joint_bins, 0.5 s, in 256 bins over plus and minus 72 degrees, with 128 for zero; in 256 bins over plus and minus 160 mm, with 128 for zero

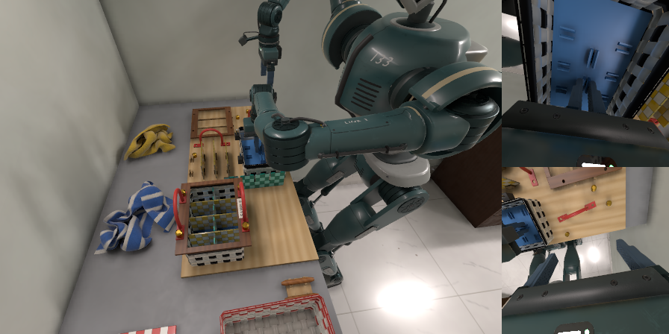R joints -7 138 2 137 123 -53 40, 297 -292 206, 0 0 -100, 0 -100 0, 110. L joints 83 0 -102 93 -97 78 4, 351 -89 50, 0 -1 -100, 100 -1 0, 11. Torso joints 364. Base. Camera 474 541 614, -10 -69 -72, -99 14 0

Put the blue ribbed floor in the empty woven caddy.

128 128 128 128 128 128 128 255 126 127 126 126 126 126 128 57 128 128 128 128
